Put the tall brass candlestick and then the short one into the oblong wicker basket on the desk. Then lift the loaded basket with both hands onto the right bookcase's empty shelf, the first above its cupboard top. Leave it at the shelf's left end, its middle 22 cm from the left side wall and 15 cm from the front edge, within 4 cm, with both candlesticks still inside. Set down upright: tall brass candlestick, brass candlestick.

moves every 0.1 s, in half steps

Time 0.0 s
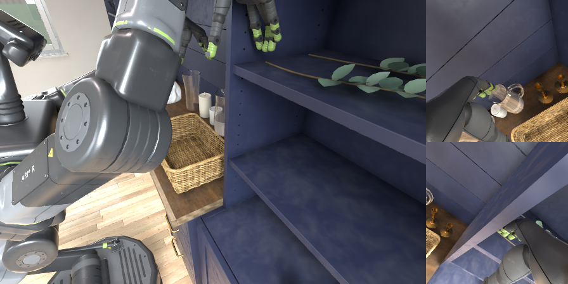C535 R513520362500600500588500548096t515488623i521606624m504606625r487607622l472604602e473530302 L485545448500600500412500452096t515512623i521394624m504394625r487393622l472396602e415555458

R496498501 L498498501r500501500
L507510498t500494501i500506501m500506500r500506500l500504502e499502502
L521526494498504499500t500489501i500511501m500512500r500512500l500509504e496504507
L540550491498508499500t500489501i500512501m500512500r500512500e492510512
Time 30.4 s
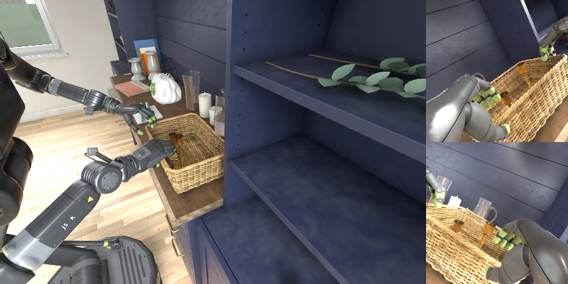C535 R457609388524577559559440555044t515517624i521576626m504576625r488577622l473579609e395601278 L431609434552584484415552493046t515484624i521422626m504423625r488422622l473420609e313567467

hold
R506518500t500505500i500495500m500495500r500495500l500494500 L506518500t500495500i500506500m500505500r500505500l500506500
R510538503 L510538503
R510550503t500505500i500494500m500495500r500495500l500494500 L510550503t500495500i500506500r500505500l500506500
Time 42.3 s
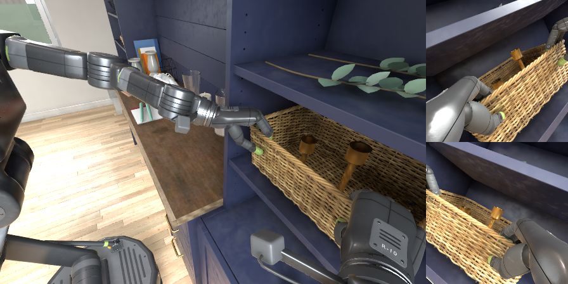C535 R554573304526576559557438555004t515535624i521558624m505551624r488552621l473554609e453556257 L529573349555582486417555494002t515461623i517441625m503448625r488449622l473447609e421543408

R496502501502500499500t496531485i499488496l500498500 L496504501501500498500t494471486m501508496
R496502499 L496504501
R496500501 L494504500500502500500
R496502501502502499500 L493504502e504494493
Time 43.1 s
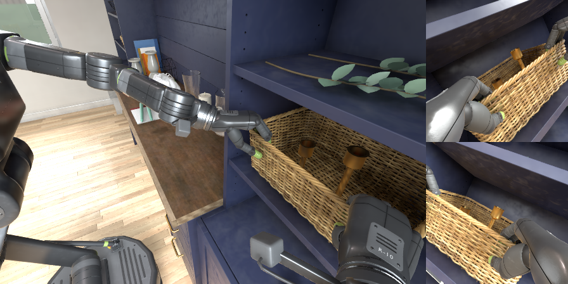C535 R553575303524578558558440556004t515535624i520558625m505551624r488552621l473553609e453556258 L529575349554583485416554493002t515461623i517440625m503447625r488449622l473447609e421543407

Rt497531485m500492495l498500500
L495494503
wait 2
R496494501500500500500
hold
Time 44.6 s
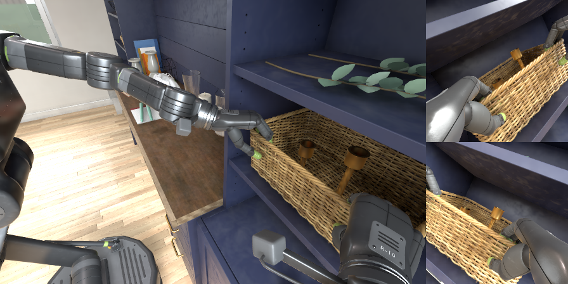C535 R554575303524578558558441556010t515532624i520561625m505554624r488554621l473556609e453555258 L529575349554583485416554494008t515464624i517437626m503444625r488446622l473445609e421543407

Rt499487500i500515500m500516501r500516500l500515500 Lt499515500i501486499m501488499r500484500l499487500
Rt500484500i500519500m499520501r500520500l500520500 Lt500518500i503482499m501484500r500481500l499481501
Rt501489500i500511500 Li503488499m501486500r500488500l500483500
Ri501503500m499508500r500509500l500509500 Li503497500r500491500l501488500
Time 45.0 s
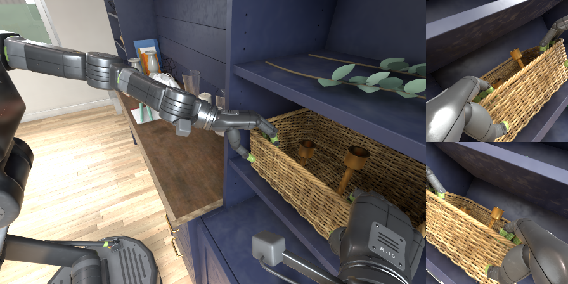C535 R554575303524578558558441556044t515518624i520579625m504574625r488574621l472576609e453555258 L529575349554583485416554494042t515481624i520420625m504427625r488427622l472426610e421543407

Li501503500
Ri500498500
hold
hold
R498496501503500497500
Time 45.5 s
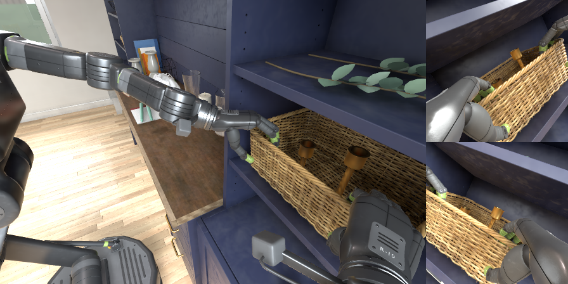C535 R554575303524578558558441556046t515516624i521577625m504577625r488578621l472580609e453555258 L529575349554583485416554494046t515483624i521422625m504423625r488423622l473420609e421543407

R498496501505502497500
L496496501
R496494501501500498500 L496494501
R498492501 L496492501
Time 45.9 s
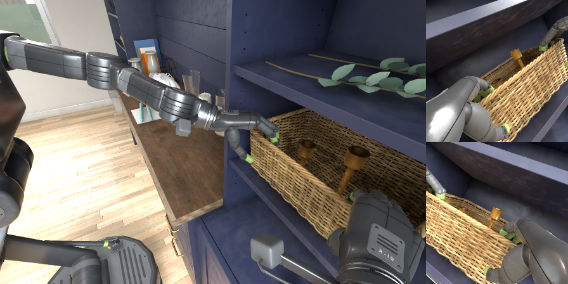C535 R554575303525576560557439554046t515516624i521577625m504577625r488578621l472580609e453556258 L529575349554583485416554494046t515483624i521422625m504423625r488423622l473420609e421543407

R496488501 L496488501
R492478500 L492478498
R487464496 L488464497
R481450492 L483450493
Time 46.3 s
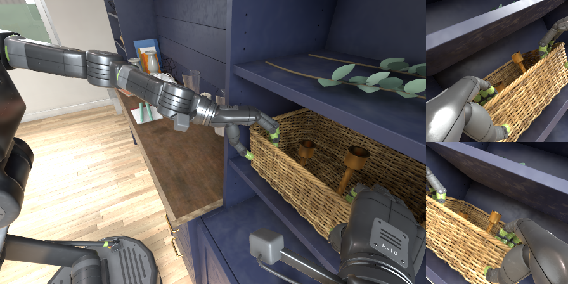C535 R553571303525576560557438554046t515516624i521577625m504577625r488578621l472580609e452555256 L528571349554583485416554494046t515483624i521422625m504423625r488423622l473420609e421541408

R471446485 L472446488
R452456473 L452452478e504478516
R436470464 L436468469
R427484464e439490444 L430482462
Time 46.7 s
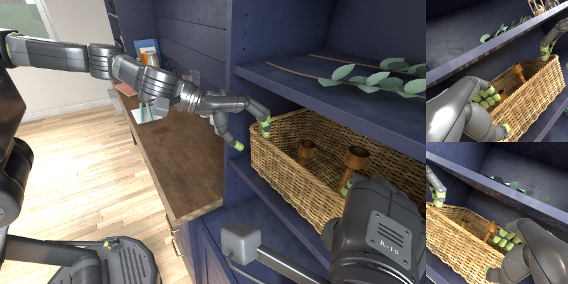C535 R544562298526576560557438554046t515516624i521577625m504577625r488578621l472580609e444549245 L519562344554583485416554494046t515483624i521422625m504423625r488423622l473420609e421538412

R429492466e440514461 L430492462
R427500464e436530471 L428498460
R426500461e433532474 L427500459
R434500464e441528480 L435498466
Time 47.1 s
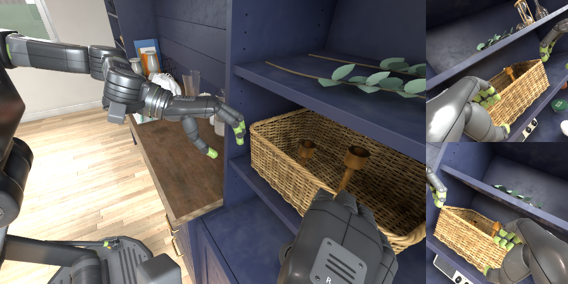C535 R530562291526576560557438554046t515516624i521577625m504577625r488578621l472580609e430553238 L505561336554583485416554494046t515483624i521422625m504423625r488423622l473420609e421540414

R448500470e455524489 L447500474
R470500483 L471498485
L489498495
hold
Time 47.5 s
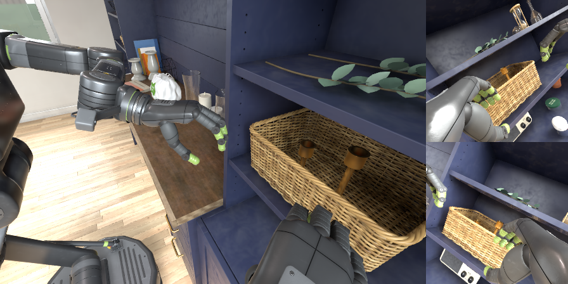C535 R523562286526576560557438554046t515516624i521577625m504577625r488578621l472580609e424556236 L498561332554583485416554494046t515483624i521422625m504423625r488423622l473420609e421541413

hold
hold
hold
R495496503 L497498503
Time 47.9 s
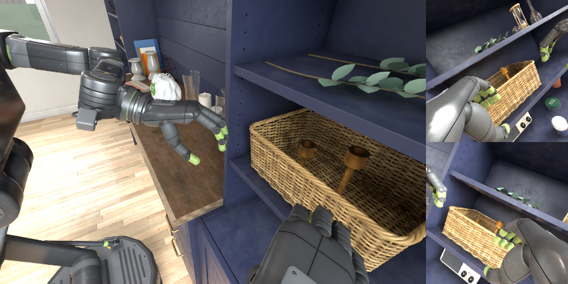C535 R523562286525576560557438554046t515516624i521577625m504577625r488578621l472580609e424556236 L498561332554583485416554494046t515483624i521422625m504423625r488423622l473420609e421540413

R494496505 L493498504
R494496505
hold
hold
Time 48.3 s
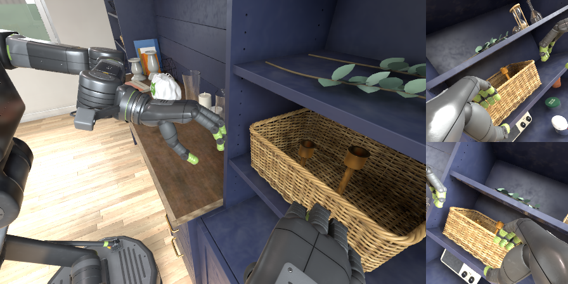C535 R522562287525576560557438554046t515516624i521577625m504577625r488578621l472580609e423556236 L497561333554583485416554494046t515483624i521422625m504423625r488423622l473420609e421541413

hold
hold
hold
hold
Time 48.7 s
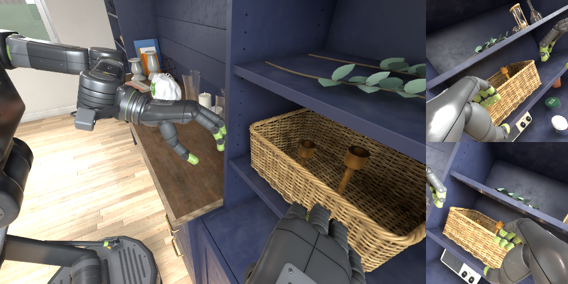C535 R522562287525576560557438554046t515516624i521577625m504577625r488578621l472580609e423556236 L497561333554583485416554494046t515483624i521422625m504423625r488423622l473420609e421541413

hold
hold
hold
hold
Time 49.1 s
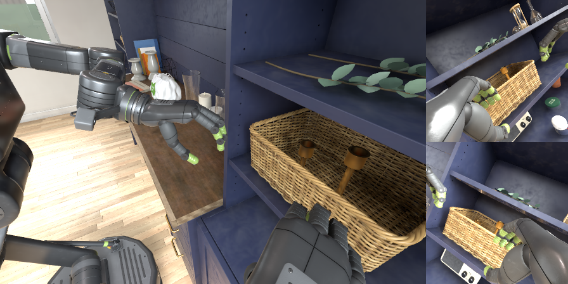C535 R522562287525576560557438554046t515516624i521577625m504577625r488578621l472580609e423556236 L497561333554583485416554494046t515483624i521422625m504423625r488423622l473420609e421541413

done
